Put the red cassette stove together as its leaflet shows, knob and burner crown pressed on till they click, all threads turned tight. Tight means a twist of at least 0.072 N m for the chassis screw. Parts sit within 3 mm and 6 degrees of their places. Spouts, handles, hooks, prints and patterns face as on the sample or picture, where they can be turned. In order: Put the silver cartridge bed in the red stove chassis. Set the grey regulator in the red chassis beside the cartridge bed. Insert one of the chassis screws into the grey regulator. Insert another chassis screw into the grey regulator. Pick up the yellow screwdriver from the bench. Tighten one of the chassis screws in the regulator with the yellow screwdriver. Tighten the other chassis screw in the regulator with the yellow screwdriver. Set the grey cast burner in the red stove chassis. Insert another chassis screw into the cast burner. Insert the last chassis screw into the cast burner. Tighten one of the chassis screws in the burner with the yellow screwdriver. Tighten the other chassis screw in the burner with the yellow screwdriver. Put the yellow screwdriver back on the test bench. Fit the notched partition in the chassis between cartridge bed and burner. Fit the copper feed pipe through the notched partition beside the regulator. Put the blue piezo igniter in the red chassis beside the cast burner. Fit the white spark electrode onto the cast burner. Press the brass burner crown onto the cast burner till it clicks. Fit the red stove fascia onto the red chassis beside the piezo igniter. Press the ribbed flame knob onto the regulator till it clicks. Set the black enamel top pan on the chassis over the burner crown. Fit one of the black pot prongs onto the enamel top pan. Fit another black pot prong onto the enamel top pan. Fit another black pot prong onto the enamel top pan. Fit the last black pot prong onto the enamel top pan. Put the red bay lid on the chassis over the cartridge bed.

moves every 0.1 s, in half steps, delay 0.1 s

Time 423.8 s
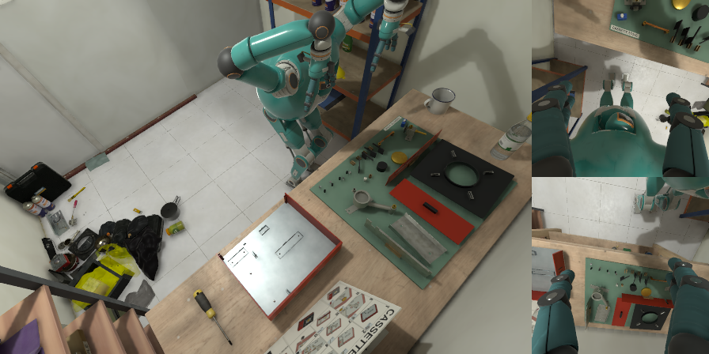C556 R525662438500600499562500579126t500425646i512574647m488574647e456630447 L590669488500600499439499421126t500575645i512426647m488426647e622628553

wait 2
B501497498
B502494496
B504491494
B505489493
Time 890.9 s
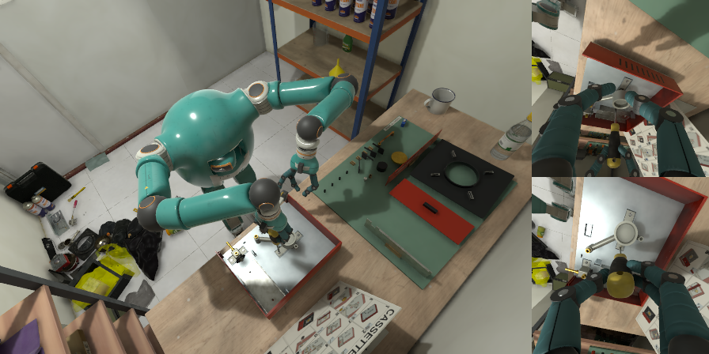C556 R481692326500600499587500450022t500479644i512517646m488520646e409651327 L504700366485593467589498454042t500515646i512485647m488426646e548667447

R500502500500542500500
R500502500500572500500
R499502498500600500500
R499502498498612501500e498484507
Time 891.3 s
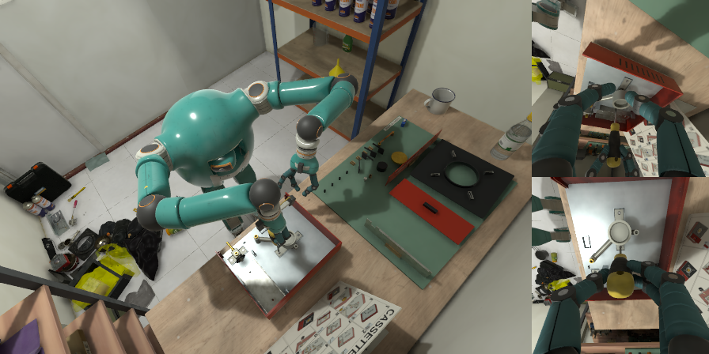C556 R481692326500600500549500413022t500479644i512517646m488520646e409650328 L504700366485593467589498454042t500515646i512485647m488426646e548667447

R499500498497614499500
R500500500497616499500
R499500498500616500500
R501500497500616500500e501482510
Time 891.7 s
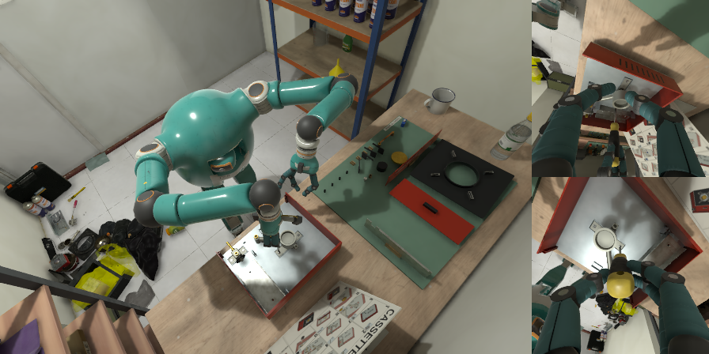C556 R481692325499600500465500406022t500479644i512517646m488520646e409647329 L504700366485593467589498454042t500515646i512485647m488426646e548667447

R499500498498616501500
R498500501498618501500
R498500501497616499500
R497500499497614499500
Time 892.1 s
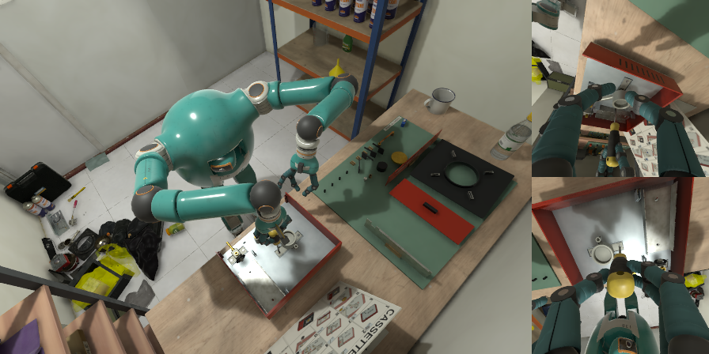C556 R481692325499600500405500468022t500479644i512517646m488520646e408643331 L504700366485593467589498454042t500515646i512485647m488426646e548667447

R497500499498616501500e495478512
R498500501498616501500
R498500501498616501500
R498500501497616499500
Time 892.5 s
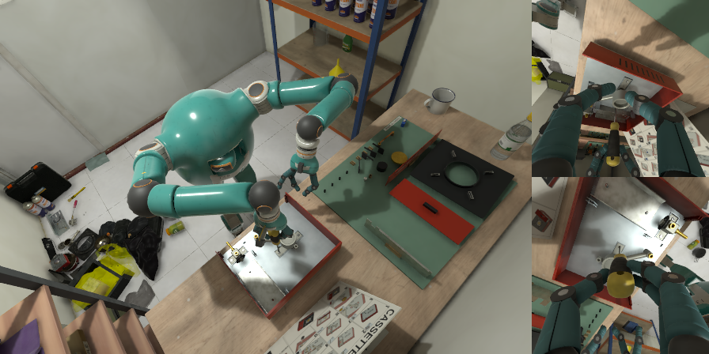C556 R480692325500600501414499552022t500479644i512517646m488520646e408639333 L504700366485593467589498454042t500515646i512485647m488426646e548667447

R500500500497616499500e499478515
R500500500500616500500
R501500502500616500500
R499500503498616501500
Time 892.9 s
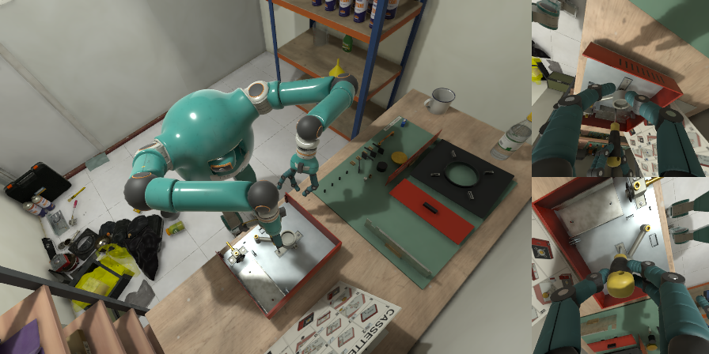C556 R480692325500600501485499599022t500479644i512517646m488520646e407635336 L504700366485593467589498454042t500515646i512485647m488426646e548667447

R499500503497616499500e505474522
R501500502497614499500
R501500502498608501500
R500500500500568500500
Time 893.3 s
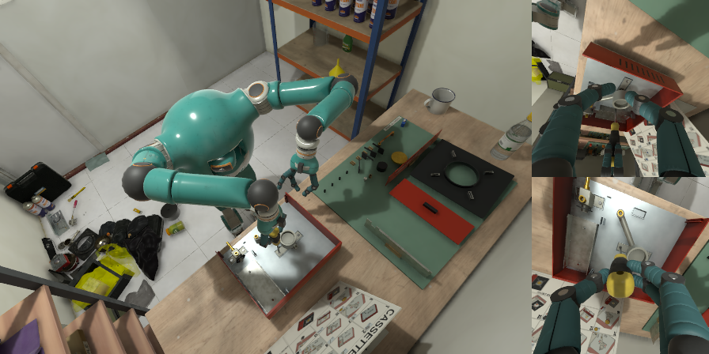C556 R480692326501600500565500576022t500479644i512517646m488520646e408630341 L504700366485593467589498454042t500515646i512485647m488426646e548667447

hold
R499500498500504500500
R500500500
hold
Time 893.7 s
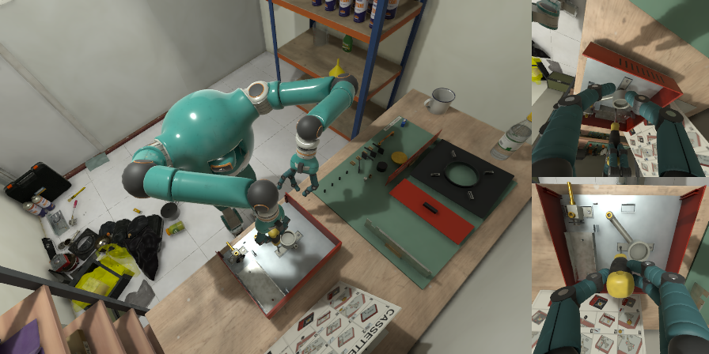C556 R480692326501600500573499569022t500479644i512517646m488520646e408630341 L504700366485593467589498454042t500515646i512485647m488426646e548667447

hold
R500496500498492501500
R500494500500484500500
R500490500500480500500
R499492498501476502500
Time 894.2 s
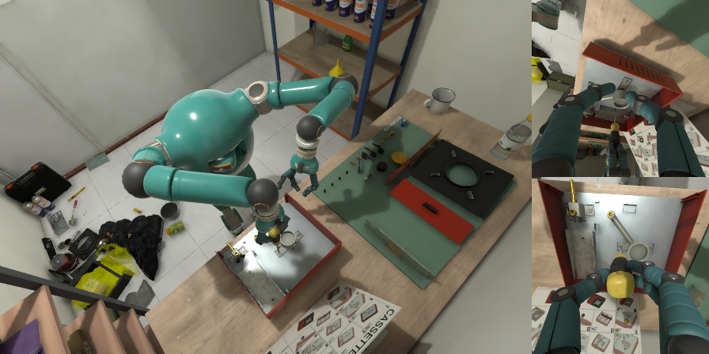C556 R480692326501600500568499573022t500479644i512517646m488520646e408630341 L504700366485593467589498454042t500515646i512485647m488426646e548667447

R500492500501446502500
R500496500500410500500
R499498498502396499500
R499500498503394501500e501518485
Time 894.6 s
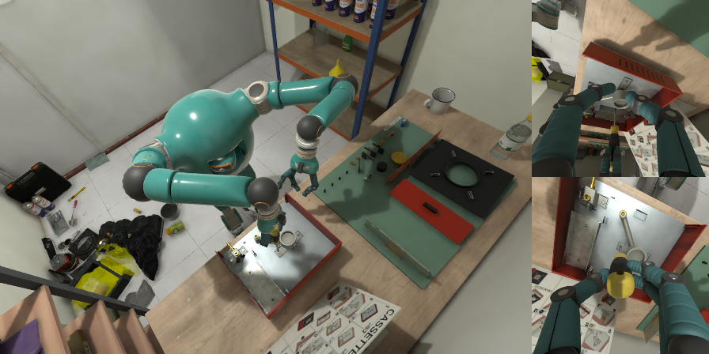C556 R480690326501600500523500597022t500479644i512517646m488520646e407633338 L504700366485593467589498454042t500515646i512485647m488426646e548667447

R499500498503392501500
R500500500502392499500
R502500499502392499500
R502500499501392502500e504514492
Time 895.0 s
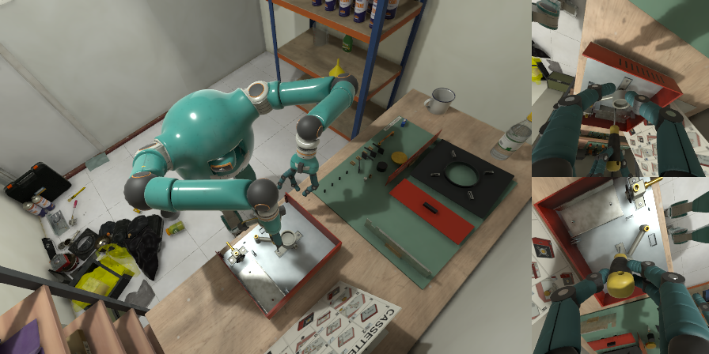C556 R480690325501600501446500584022t500479644i512517646m488520646e407638334 L504700366485593467589498454042t500515646i512485647m488426646e548667447

R502500499501392502500
R502500499502394499500
R502500499502392499500
R500500500500392500500
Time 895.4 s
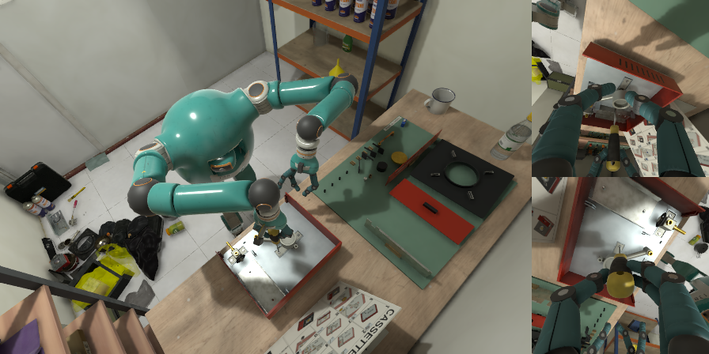C556 R481690325500600501402500518022t500479644i512517646m488520646e408641332 L504700366485593467589498454042t500515646i512485647m488426646e548667447

R500500500500392500500e502512493
R502498499503394501500
R503498501503394501500
R501500502502392499500
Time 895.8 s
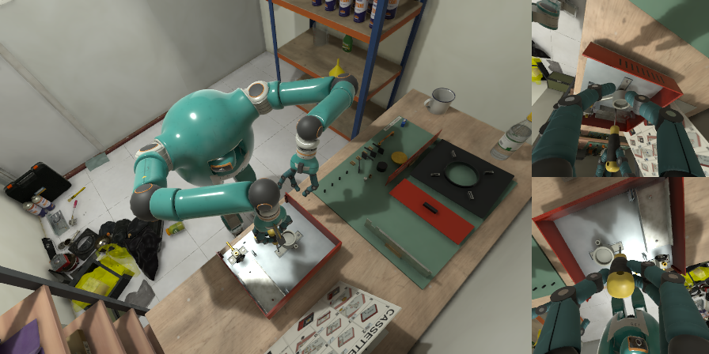C556 R481690325499600501419500441022t500479644i512517646m488520646e409645331 L504700366485593467589498454042t500515646i512485647m488426646e548667447

R501500502500392500500
R501500502500392500500e505508496
R501500502503392501500
R501500502503394501500
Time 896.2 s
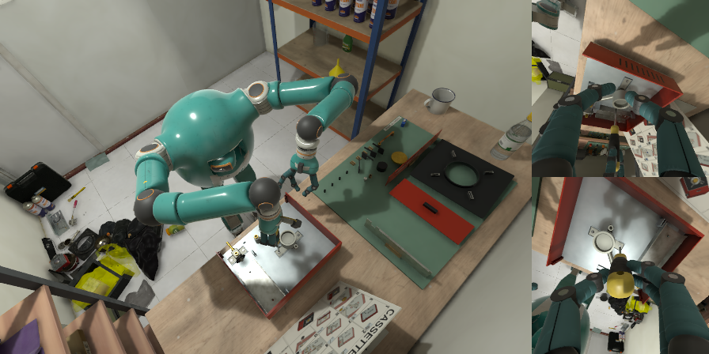C556 R481690325499600499488499401022t500479644i512517646m488520646e409647329 L504700366485593467589498454042t500515646i512485647m488426646e548667447

R501500502502392499500
R499500503500392500500
R498500501500392500500e499506496
R500500500502400499500
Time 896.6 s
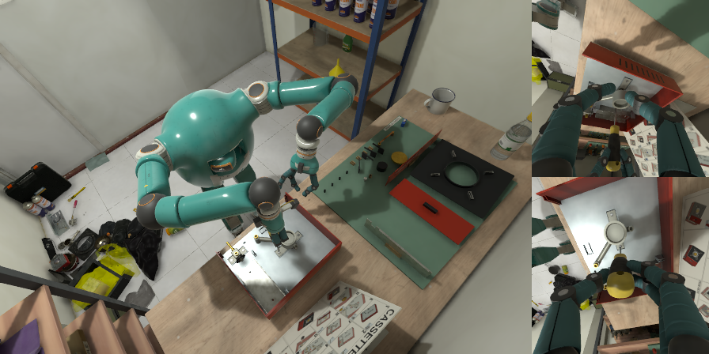C556 R481690326500600499564499423022t500479644i512517646m488520646e409650328 L504700366485593467589498454042t500515646i512485647m488426646e548667447

R501498502502438499500
R500498500500478500500
hold
hold
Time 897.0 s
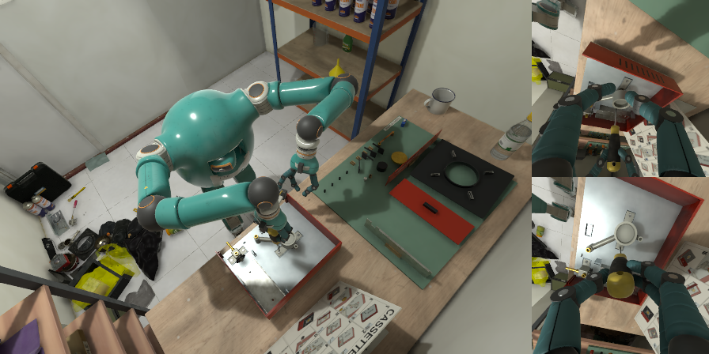C556 R481690326501600499588499453022t500479644i512517646m488520646e409651327 L504700366485593467589498454042t500515646i512485647m488426646e548667447

hold
R498502501
R496502501498500501500
hold
R500500500
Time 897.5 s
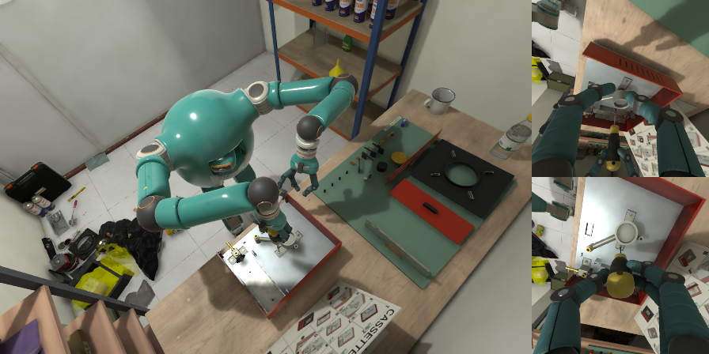C556 R480691326500600499588499453022t500479644i512517646m488520646e409651327 L504700366485593467589498454042t500515646i512485647m488426646e548667447

R500504500
R500508500
R500510500500506500500
R500508500500514500500
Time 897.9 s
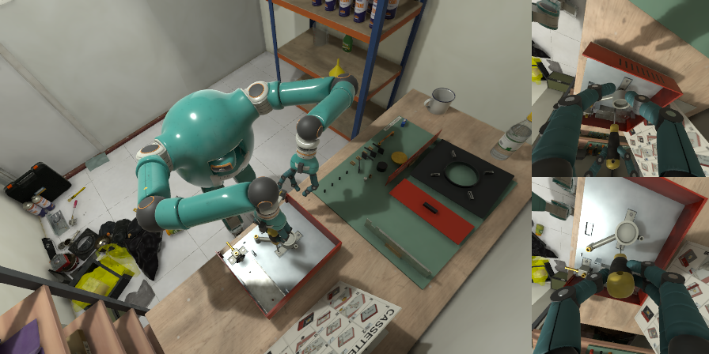C556 R480692326500600499588499452022t500479644i512517646m488520646e409652327 L504700366485593467589498454042t500515646i512485647m488426646e548667447

R502504499500526500500
R502504499500540500500
R502504499500570500500
R501502497498600501500
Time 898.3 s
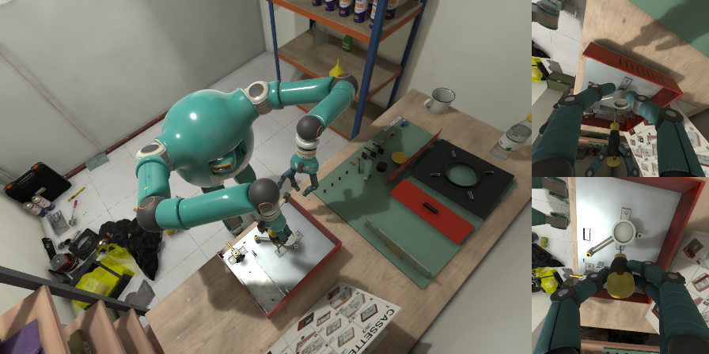C556 R481692326500600499573499431022t500479644i512517646m488520646e409651327 L504700366485593467589498454042t500515646i512485647m488426646e548667447

R501502497498614501500e503482510
R501502497500616500500
R501502497500616500500
R499502496498616501500
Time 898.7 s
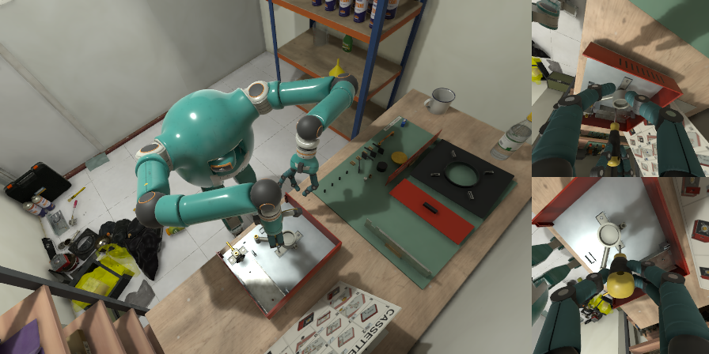C556 R481692325499600500496500400022t500479644i512517646m488520646e410648329 L504700366485593467589498454042t500515646i512485647m488426646e548667447

R499502496498616501500e496484508
R499502496497616499500
R497502497497616499500
R495502497498616501500
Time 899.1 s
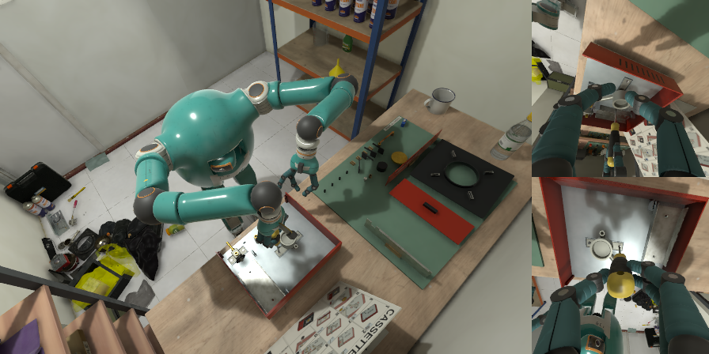C556 R481692325499600501421500439022t500479644i512517646m488520646e409645330 L504701366485593467589498454042t500515646i512485647m488426646e548667447

R497502497498616501500e494482508
R497502499498616501500
R496502501498616501500
R496502501500614500500
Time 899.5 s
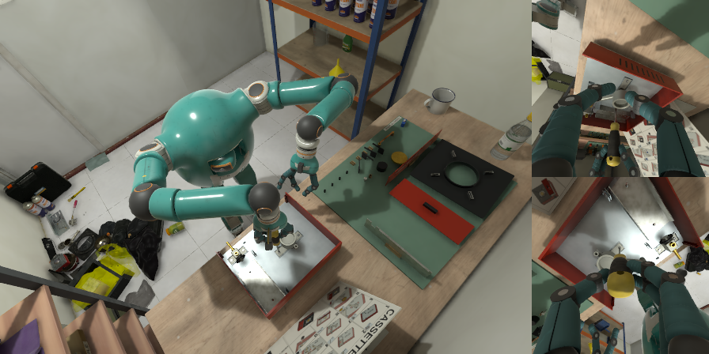C556 R480693324500600501402499522022t500479644i512517646m488520646e407641332 L504700366485593467589498454042t500515646i512485647m488426646e548667447

R496502501500616500500e492476513
R496502501498616501500
R499502503498616501500
R499502503498616501500
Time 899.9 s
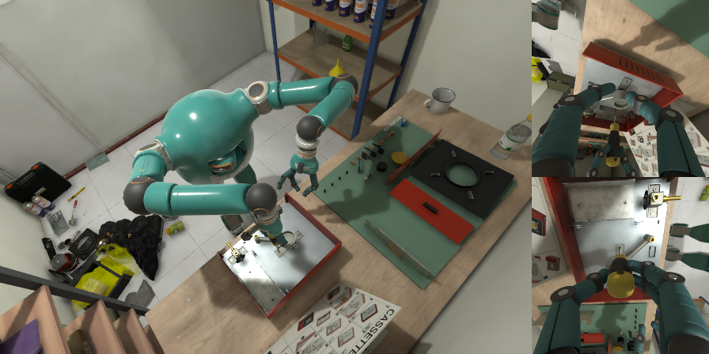C556 R479693325501600501454499589022t500479644i512517646m488520646e406636334 L504700366485593467589498454042t500515646i512485647m488426646e548667447

R499502503498616501500
R501502502498616501500
R501502502498616501500e506474523
R501502502497608499500
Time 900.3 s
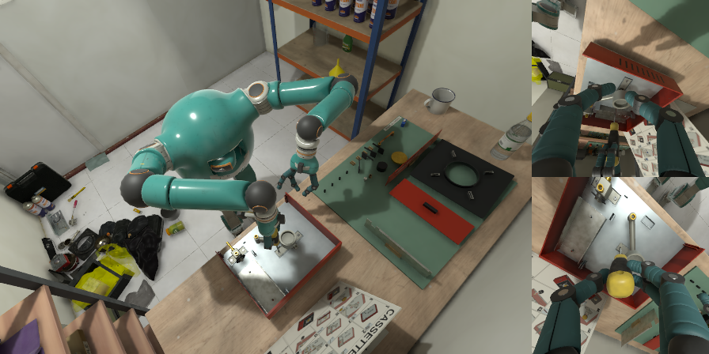C556 R479693325502600500539499592022t500479644i512517646m488520646e406632338 L504700366485593467589498454042t500515646i512485647m488426646e548667447

R501502502497568499500
hold
hold
hold
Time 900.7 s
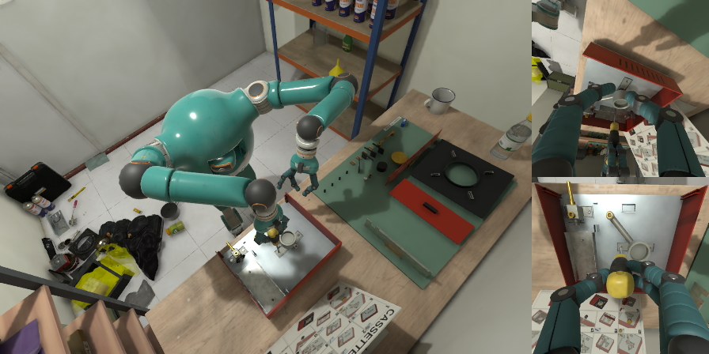C556 R480693326502600499573499569022t500479644i512516646m488520646e407630340 L504700366485593467589498454042t500515646i512485647m488426646e548667447

R499498498501492502500
R499494498501484502500
R499490498500480500500
R500488500500474500500
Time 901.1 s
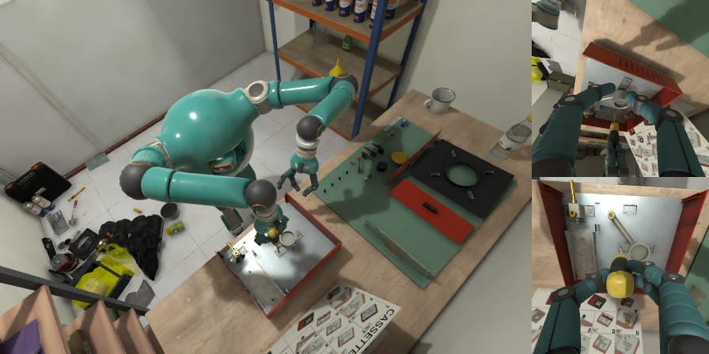C556 R480692326502600500569499573022t500479645i512516646m488520646e407630340 L504701366485593467589498454042t500515646i512485647m488426646e548667447

R500492500501444502500
R499496498501410502500
R499498496500396500500
R501498497502394499500
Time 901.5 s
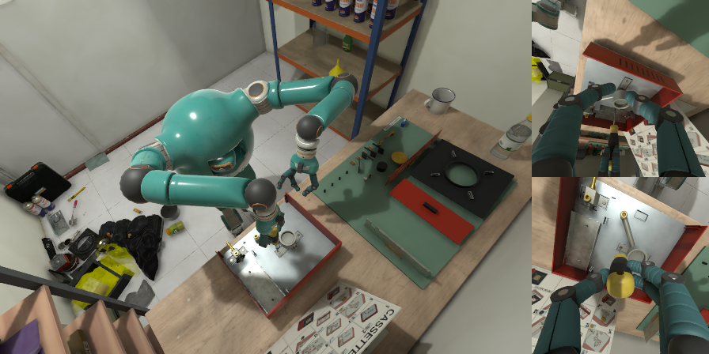C556 R479690325501600500523499597022t500479644i512517646m488520646e406633337 L504700366485593467589498454042t500515646i512485647m488426646e548667447

R501500497503392501500e503518489
R501500497501392502500
R502500499500392500500
R502500499502392499500
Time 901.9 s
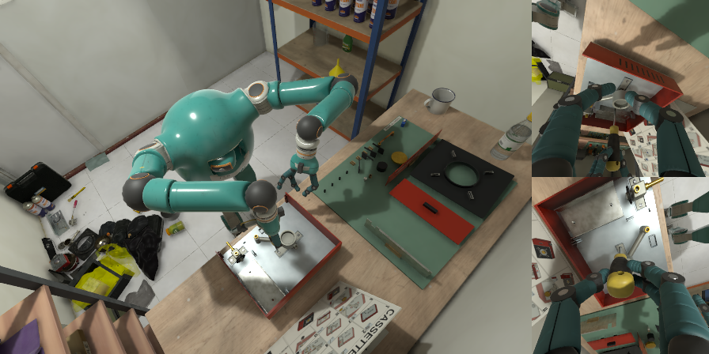C556 R480690325501600501454499589022t500479644i512517646m488520646e407636335 L504701366485593467589498454042t500515646i512485647m488426646e548667447

R501500497503394501500
R502500499503394501500
R504500501502392499500e507512496
R504500501502392499500
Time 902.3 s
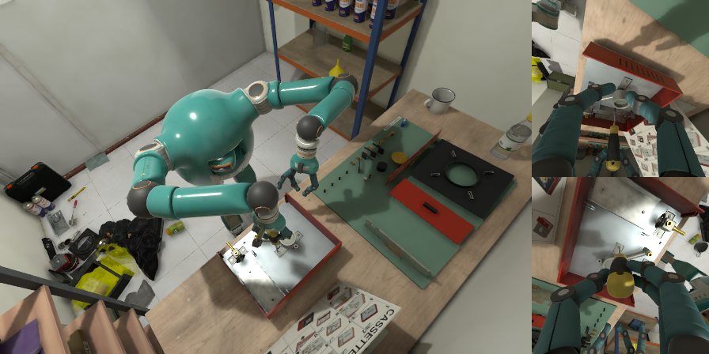C556 R480691324499600502402499518022t500479644i512517646m488520646e408642332 L504700366485593467589498454042t500515646i512485647m488426646e548667447

R503498501500392500500
R503500501500392500500
R503500501500394500500
R503500501503394501500
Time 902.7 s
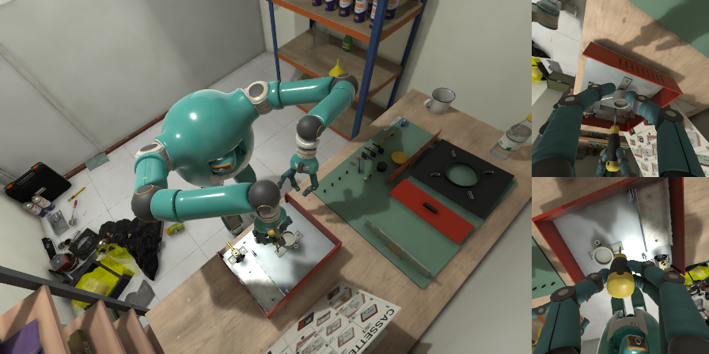C556 R481690325499600501414500449022t500479644i512517646m488520646e409644331 L504700366485593467589498454042t500515646i512485647m488426646e548667447

R501500504503392501500e508508498
R501500504500392500500
R501498504502392499500
R499502503503392501500
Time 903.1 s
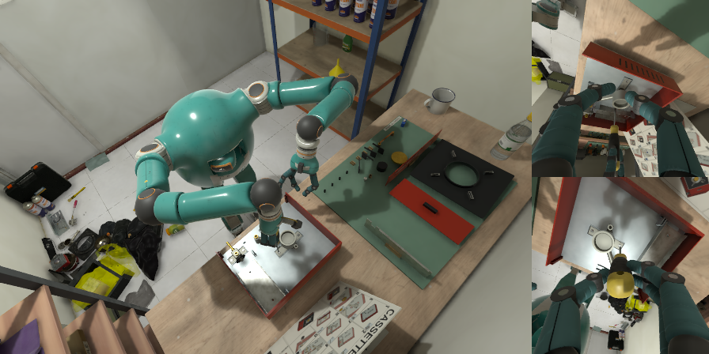C556 R481690325499600499488499401022t500479644i512517646m488520646e410648329 L504700366485593467589498454042t500515646i512485647m488426646e548667447

R499500503500392500500
R499500503500394500500
R498498501503392501500e497506497
R499500503503400501500
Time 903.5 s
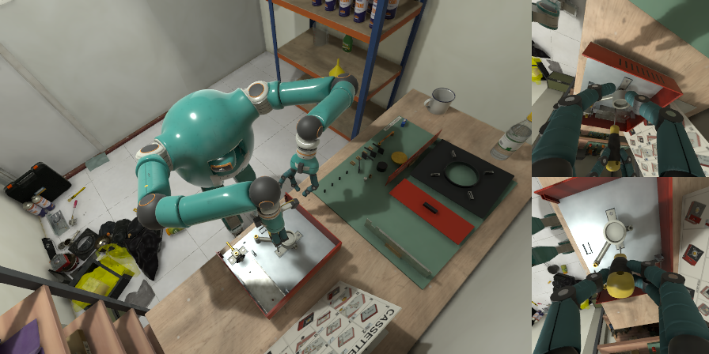C556 R481691326499600498564499423022t500479644i512517646m488520646e410650328 L504700366485593467589498454042t500515646i512485647m488426646e548667447

R498500501500438500500
R498500501500478500500
R500498500
hold
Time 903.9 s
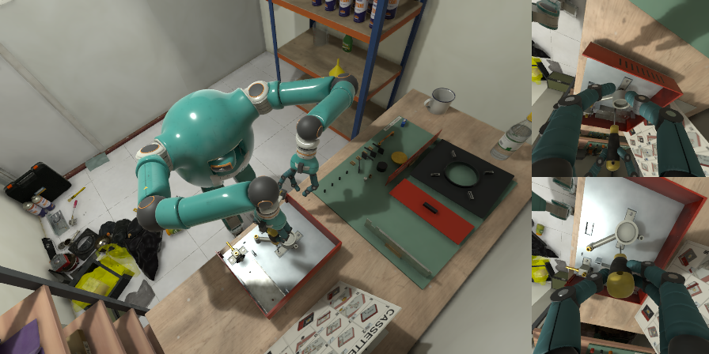C556 R480690326500600498588499453022t500479644i512517646m488520646e409651327 L504700366485593467589498454042t500515646i512485647m488426646e548667447

hold
R500500500502500499500
R499498498504500499500
hold
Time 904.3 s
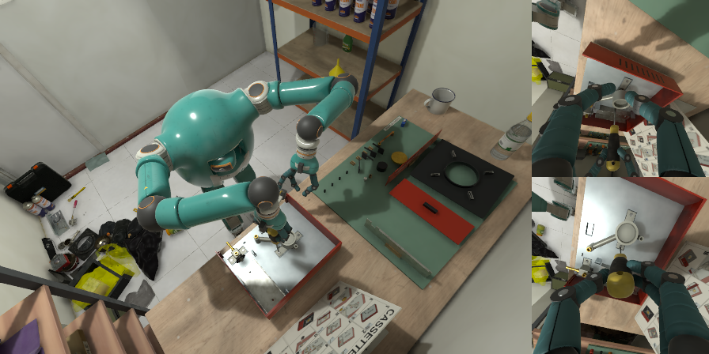C556 R480690326500600500588500452022t500479644i512517646m488520646e409651327 L504700366485593467589498454042t500515646i512485647m488426646e548667447

R500500500
R501506502
R500510500
R499510498500506500500
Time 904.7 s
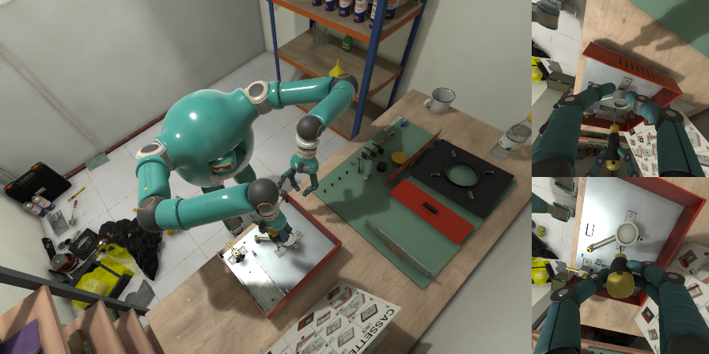C556 R480691326500600500588500453022t500479644i512517646m488520646e409652327 L504700366485593467589498454042t500515646i512485647m488426646e548667447

R500508500500514500500
R500506500500526500500
R500506500500540500500
R499506498498572501500
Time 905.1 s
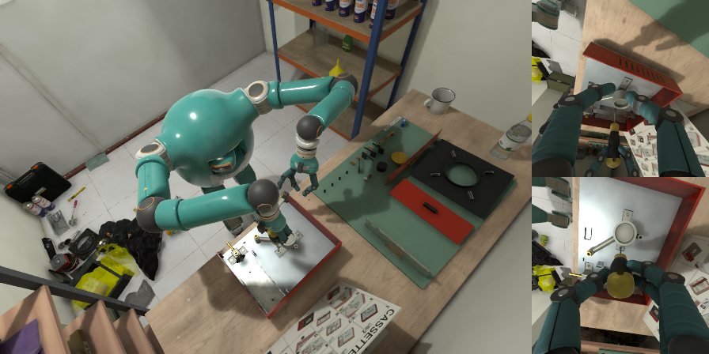C556 R480692326501600500577500437022t500479644i512517646m488520646e409652327 L504700366485593467589498454042t500515646i512485647m488426646e548667447

R499506498498602501500
R500506500500614500500e497486505
R500506500500616500500
R499506498498616501500
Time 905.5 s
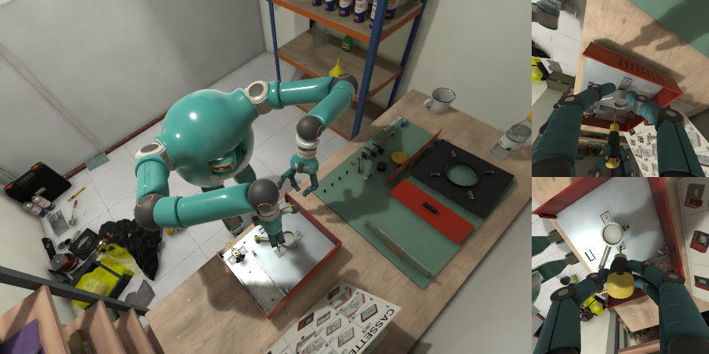C556 R480692326500600500508500400022t500479644i512517646m488520646e408649328 L504701366485593467589498454042t500515646i512485647m488426646e548667447

R499506498498618501500e500486506
R499506498500618500500
R499506498500618500500
R499506498498618501500e497482509
